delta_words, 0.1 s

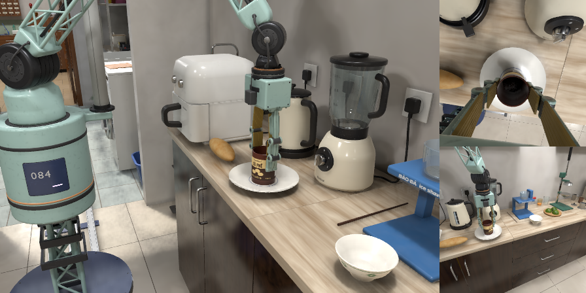R 128 426 997, 0 100 0, 41 0 -91, 70. Camera 1358, 0 36 93, 100 0 0

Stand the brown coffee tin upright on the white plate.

R down 1 open 23
